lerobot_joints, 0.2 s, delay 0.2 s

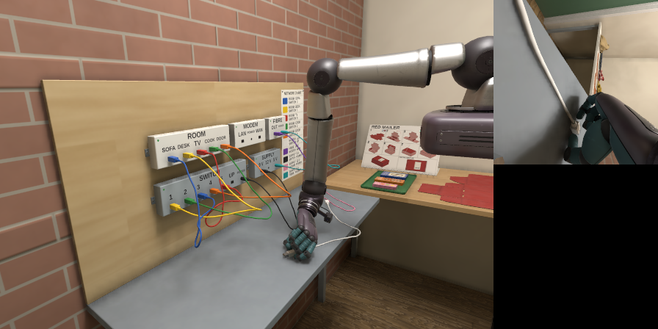R joints -13 91 -8 83 -90 -66 -55, 434 225 823, 42 62 -67, -83 56 0, 17, tips 17 24 107, 17 69 108, 6 43 74, -10 40 66, -22 39 59. Torso joints 909. Base. Camera 56 868 1278, 61 -75 -24, -78 -62 -4
{"j1.pos": -13.3, "j2.pos": 91.1, "j3.pos": -8.2, "j4.pos": 83.2, "j5.pos": -90.5, "j6.pos": -66.0, "j7.pos": -54.9, "grip.pos": 17, "thumb_x.pos": 16.8, "thumb_y.pos": 24.5, "thumb_z.pos": 106.6, "index_x.pos": 16.9, "index_y.pos": 69.1, "index_z.pos": 108.0, "middle_x.pos": 6.5, "middle_y.pos": 43.2, "middle_z.pos": 73.9, "ring_x.pos": -9.7, "ring_y.pos": 39.8, "ring_z.pos": 65.8, "little_x.pos": -21.6, "little_y.pos": 39.2, "little_z.pos": 58.9, "t1.pos": 908.9, "forward.pos": 0.0, "left.pos": 0.0, "turn_left.pos": 0.0}

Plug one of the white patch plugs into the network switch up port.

{"j1.pos": -13.4, "j2.pos": 91.0, "j3.pos": -8.2, "j4.pos": 83.3, "j5.pos": -90.4, "j6.pos": -66.0, "j7.pos": -54.9, "grip.pos": 9, "thumb_x.pos": 17.8, "thumb_y.pos": 29.4, "thumb_z.pos": 106.6, "index_x.pos": 17.9, "index_y.pos": 61.6, "index_z.pos": 108.1, "middle_x.pos": 6.5, "middle_y.pos": 43.7, "middle_z.pos": 73.3, "ring_x.pos": -9.7, "ring_y.pos": 39.9, "ring_z.pos": 65.3, "little_x.pos": -21.4, "little_y.pos": 39.2, "little_z.pos": 59.0, "t1.pos": 908.9, "forward.pos": 0.0, "left.pos": 0.0, "turn_left.pos": 0.0}
